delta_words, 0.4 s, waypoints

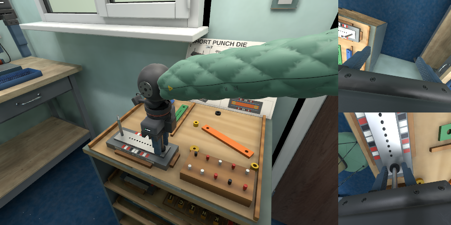R -34 375 370, 0 100 0, 45 0 89, 34. L -430 107 473, 0 100 0, -93 0 37, 110. Base. Camera 431, -2 56 83, 100 3 0

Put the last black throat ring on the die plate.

R up 22 tipaway 0 open 2 L right 0 tipaway 0 B500500500
